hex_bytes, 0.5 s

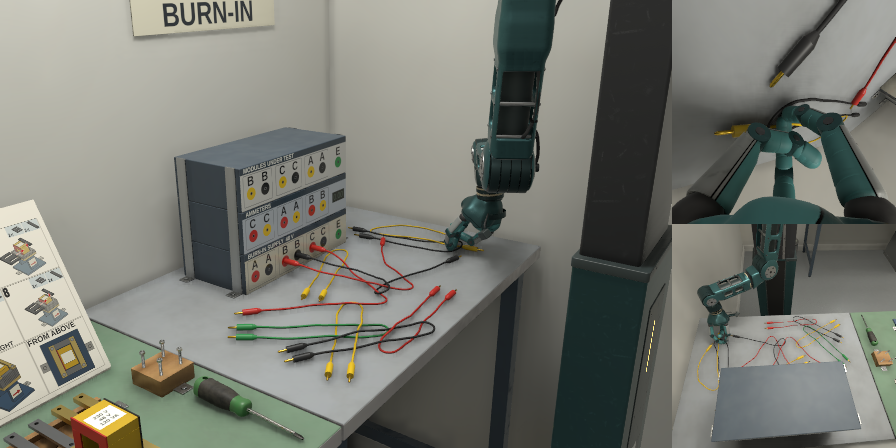R 272 579 1465, -46 83 32, -69 -55 47, 13, tips 0 29 106, 6 3 151, -7 4 152. Base. Camera 1441, 0 34 94, 100 1 0

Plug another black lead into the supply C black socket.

77A6406DE8108B86E2F408008008007917BE7C4800800800800800800
